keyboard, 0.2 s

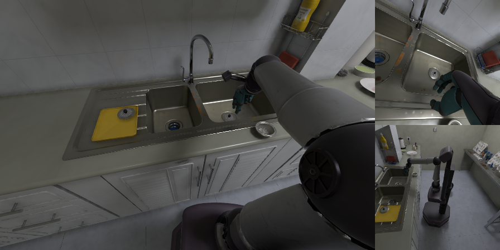R 217 410 465, -4 99 -13, 16 14 98, 23, tips 15 28 124, 23 66 125, 6 65 125, -10 40 66, -21 39 60. Base. Head 2 48. Camera 1335, 0 74 67, 100 0 0

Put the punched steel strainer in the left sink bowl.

> d45 f1 s13 k1 e7
